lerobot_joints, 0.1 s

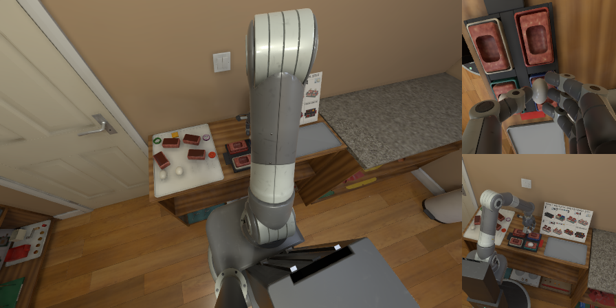R joints 7 23 -17 117 -3 48 -27, 493 -180 114, 0 0 -100, 96 -28 0, 24, tips 0 -22 175, 30 18 177, 0 25 179, -30 17 177. Torso joints 793. Base. Camera 6 133 789, 51 -19 -84, -34 -94 0
{"j1.pos": 7.5, "j2.pos": 22.9, "j3.pos": -17.3, "j4.pos": 117.3, "j5.pos": -2.6, "j6.pos": 47.7, "j7.pos": -27.1, "grip.pos": 16, "thumb_x.pos": 0.0, "thumb_y.pos": -22.4, "thumb_z.pos": 174.7, "index_x.pos": 30.3, "index_y.pos": 17.6, "index_z.pos": 176.6, "middle_x.pos": 0.0, "middle_y.pos": 24.7, "middle_z.pos": 179.0, "ring_x.pos": -30.3, "ring_y.pos": 17.4, "ring_z.pos": 176.6, "t1.pos": 793.1, "forward.pos": 0.0, "left.pos": 0.0, "turn_left.pos": 0.0}

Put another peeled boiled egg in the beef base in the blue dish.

{"j1.pos": 11.9, "j2.pos": 24.9, "j3.pos": -15.4, "j4.pos": 115.3, "j5.pos": -2.8, "j6.pos": 47.5, "j7.pos": -36.6, "grip.pos": 6, "thumb_x.pos": 0.0, "thumb_y.pos": -16.3, "thumb_z.pos": 172.8, "index_x.pos": 30.3, "index_y.pos": 18.3, "index_z.pos": 176.7, "middle_x.pos": 0.0, "middle_y.pos": 14.9, "middle_z.pos": 176.3, "ring_x.pos": -30.3, "ring_y.pos": 18.1, "ring_z.pos": 176.7, "t1.pos": 793.1, "forward.pos": 0.0, "left.pos": 0.0, "turn_left.pos": 0.0}
